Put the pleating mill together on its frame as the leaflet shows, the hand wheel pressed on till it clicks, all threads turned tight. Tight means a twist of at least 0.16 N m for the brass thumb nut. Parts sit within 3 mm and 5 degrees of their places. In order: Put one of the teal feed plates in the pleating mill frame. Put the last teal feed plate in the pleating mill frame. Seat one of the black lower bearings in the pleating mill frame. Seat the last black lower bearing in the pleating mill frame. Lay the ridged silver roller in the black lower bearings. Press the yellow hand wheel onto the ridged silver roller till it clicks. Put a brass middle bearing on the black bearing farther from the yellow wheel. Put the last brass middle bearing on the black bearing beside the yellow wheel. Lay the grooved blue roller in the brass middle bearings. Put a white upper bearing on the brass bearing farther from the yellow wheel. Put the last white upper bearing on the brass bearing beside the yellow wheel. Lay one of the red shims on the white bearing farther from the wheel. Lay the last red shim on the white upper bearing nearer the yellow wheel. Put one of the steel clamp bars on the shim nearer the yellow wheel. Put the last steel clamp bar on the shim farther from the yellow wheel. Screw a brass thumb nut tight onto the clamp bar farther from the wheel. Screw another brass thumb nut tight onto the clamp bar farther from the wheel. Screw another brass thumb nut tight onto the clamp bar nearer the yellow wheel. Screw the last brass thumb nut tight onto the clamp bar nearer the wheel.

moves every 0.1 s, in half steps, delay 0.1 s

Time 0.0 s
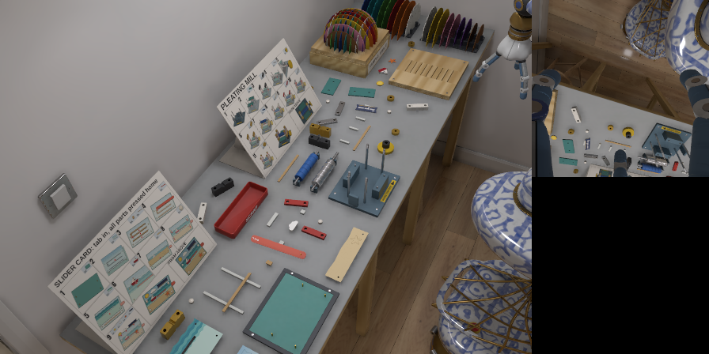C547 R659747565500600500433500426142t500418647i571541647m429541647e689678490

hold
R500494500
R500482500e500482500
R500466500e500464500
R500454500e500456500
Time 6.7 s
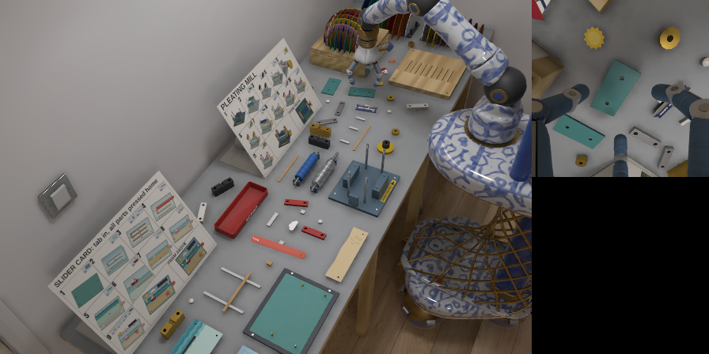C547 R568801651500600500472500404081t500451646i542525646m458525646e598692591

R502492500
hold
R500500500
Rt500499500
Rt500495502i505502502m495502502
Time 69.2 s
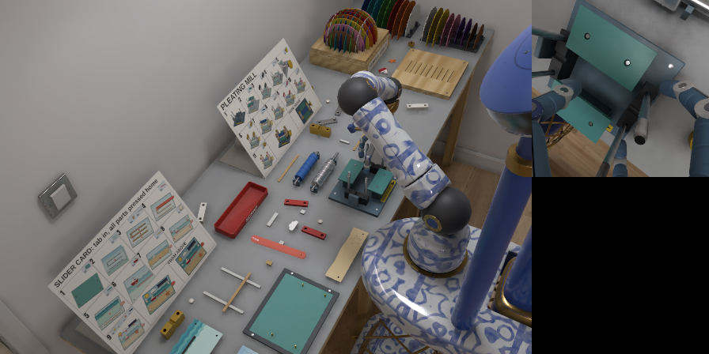C547 R560802542483595473549532581101t500442646i551529647m449529647e539700499

R500426500
R500426500t500503500i497499500m503499500
R498426500500496500500t500508500i492496500m507496500
R492428501500488498500t500511500i489494500m511494500
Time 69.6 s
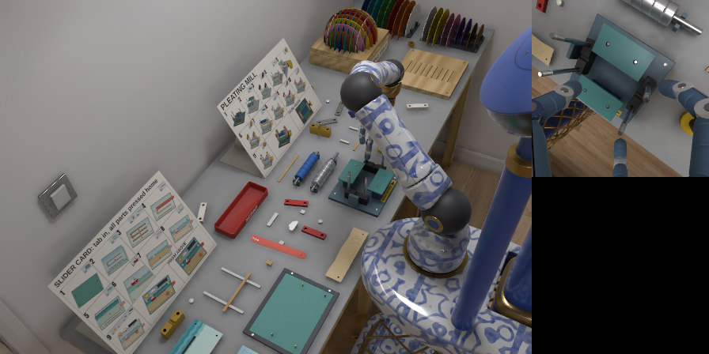C547 R560786542483595473548532582097t500444646i549528647m451528647e540693493

R466440504502470498500t500509500i490494500m510494500
R439458508506454496500t500506500i490494500m510494500e476490468
R423482509508442497500t500508500i490494500m510494500e468500470
R421502507510436497500t500510500i496498500m504498500e468506474
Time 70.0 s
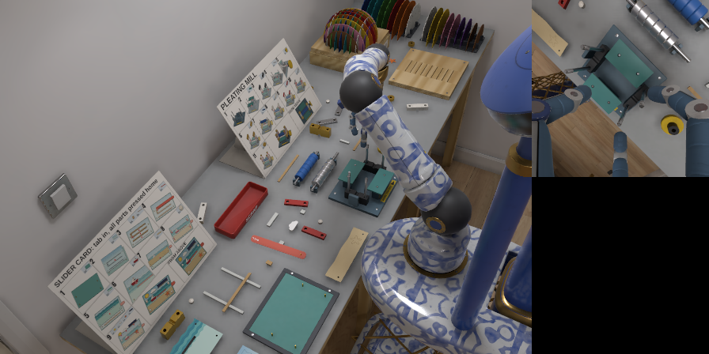C547 R554775543490596473531528591074t500454646i538522647m462522647e539687486

R427516507512434499500t500505500i496498500m504498500e472508476
R429522505512436501500i499500500m501500500e473508478
R433528506510436503500t500505499i491495498m509495498e477510482
R439536506510436505500t500502500i499499500m502499500e479510485
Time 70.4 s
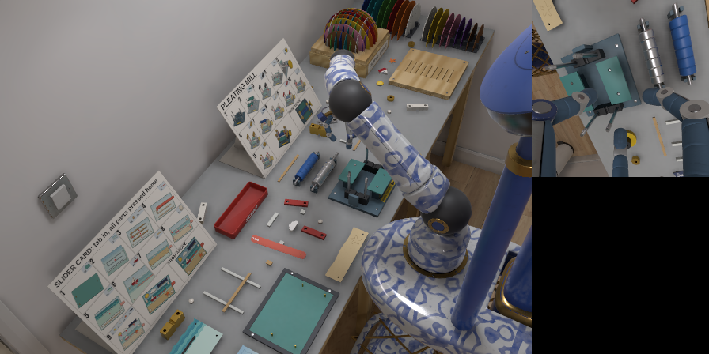C547 R538777545503598480486521597060t500462647i532519647m467519647e532689481

R444544504512436507500t500505499i494496499m506496499
R448550504512436507500t500499501i503501501m497501501
R454564503510436507500
R462574501509438509500
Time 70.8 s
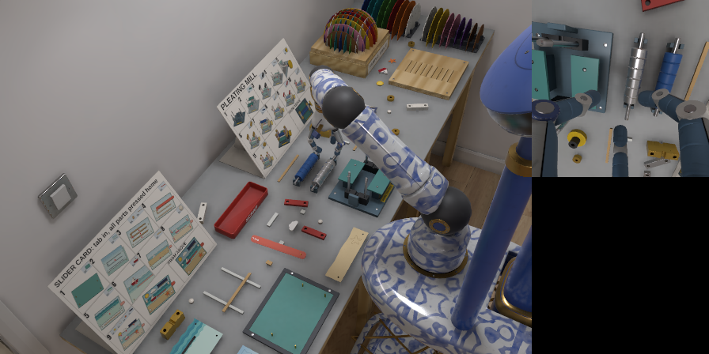C547 R524788547507599491437512576052t500465646i529516646m471517646e528691479

R478574501507452509500
R492564499504468506500
R498540500502484502500
R500514500
